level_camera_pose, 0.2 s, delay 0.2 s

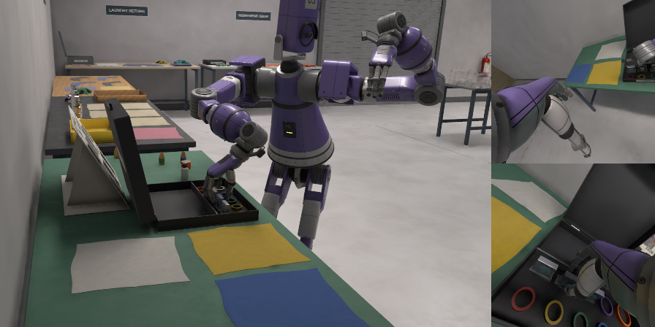R -64 511 1414, -2 100 -1, -96 -2 -29, 25, tips 14 27 124, 24 67 125, 7 67 125, -10 40 64. L 395 173 1470, 0 100 0, 41 0 91, 96, tips 15 12 123, 21 -106 124, 4 -106 125, -13 -107 122. Base. Camera 556, 1 27 96, 100 -3 0
R484628604498600499404498471025t500500500i500500500m500500500r500500500 L599543617500600500541500591096t500500500i500500500m500500500r500500500 B500500500

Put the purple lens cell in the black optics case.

R484625604498600499404498471034t501493500i500506500m500507500r500500501
